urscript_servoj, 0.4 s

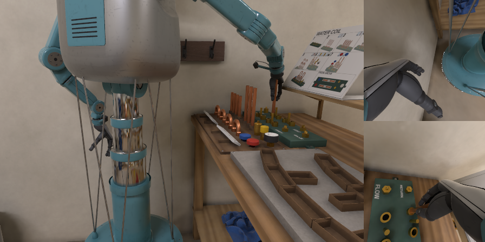R joints 49 38 -49 45 54 -46 9, 570 -432 878, -15 1 -99, 98 -13 -15, 7, tips 16 33 124, 21 54 123, 4 57 125. L joints -27 15 -15 75 5 -38 17, 70 255 622, -52 0 -85, -85 0 52, 96, tips 15 12 123, 21 -106 124, 4 -106 125. Torso joints 434. Base. Camera -720 -690 1078, 83 50 -25, 52 -85 0
servoj([0.8586, 0.6606, -0.8512, 0.7881, 0.9396, -0.8073, 0.1596]) # right
rq_move(235) # right
set_thumb([0.016, 0.033, 0.124]) # right
set_index([0.021, 0.054, 0.123]) # right
set_middle([0.004, 0.057, 0.125]) # right
servoj([-0.4653, 0.2581, -0.2620, 1.3156, 0.0856, -0.6629, 0.2942]) # left
rq_move(0) # left
set_thumb([0.015, 0.012, 0.123]) # left
set_index([0.021, -0.106, 0.124]) # left
set_middle([0.004, -0.106, 0.125]) # left
set_torso([0.434])
set_base([0.000, 0.000, 0.0000])

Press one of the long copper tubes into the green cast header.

servoj([0.8623, 0.7059, -0.8451, 0.8812, 0.9299, -0.8666, 0.2015]) # right
rq_move(223) # right
set_thumb([0.016, 0.031, 0.125]) # right
set_index([0.021, 0.058, 0.124]) # right
set_middle([0.004, 0.060, 0.125]) # right
set_base([0.000, 0.000, -0.0001])
